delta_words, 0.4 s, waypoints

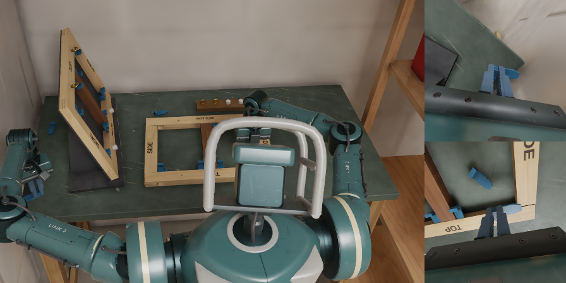R 167 1077 1139, 0 100 0, 99 0 13, 8. L -478 1075 937, 0 100 0, -84 0 -55, 8. Base. Camera 1149, 3 67 74, 100 -4 0

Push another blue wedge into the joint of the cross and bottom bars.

R left 1 down 8 tipaway 0 close 8 L right 11 down 1 near 7 ccw 5 close 8 B499500500
